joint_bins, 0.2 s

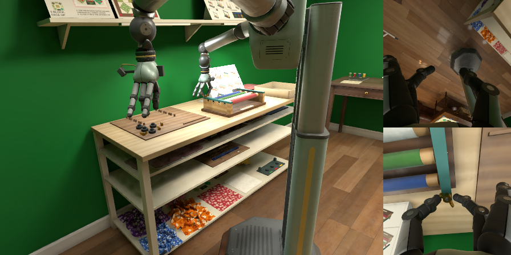R joints 78 72 -100 67 -70 5 31, 459 -621 125, -1 1 -100, 57 82 0, 23, tips 0 -21 144, 23 95 135, 0 19 146, -23 95 135. L joints 132 66 -132 122 -79 11 -129, 425 367 300, 0 0 -100, 0 -100 0, 50, tips 0 35 145, 23 -98 133, 0 -33 147, -23 -99 133. Torso joints 852. Base. Camera 92 1072 503, 26 -90 -34, -96 -26 -5

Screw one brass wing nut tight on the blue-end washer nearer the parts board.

133 129 129 131 121 126 120 55 128 128 128 128 131 125 128 128 128 128 131 126 128 128 128 128 128 128 128 101 128 128 128 128 128 128 128 128 128 128 128 128 128 128 128 128
